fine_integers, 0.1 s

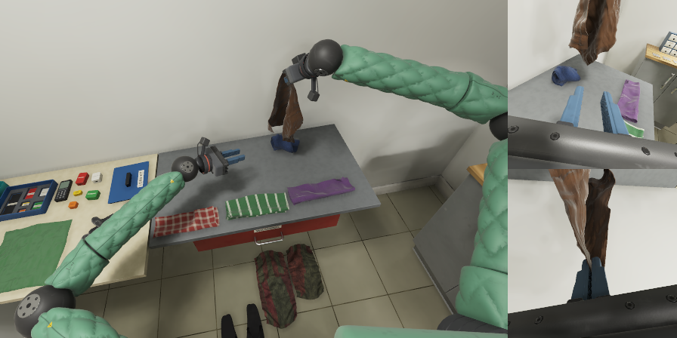R 889 -158 1176, 75 17 -64, -22 97 0, 2. L 820 61 955, 25 -93 -26, -97 -26 0, 27. Base. Camera 145 148 1645, 64 -13 -75, -28 -96 -7
88873,-15766,117634,-2530,22576,1214,189,81950,6063,95512,16110,-12411,12420,2712,0,0,0

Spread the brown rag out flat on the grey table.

88872,-15760,117635,-2542,22573,1224,0,81953,6054,95509,16106,-12407,12423,2712,1,-1,-2
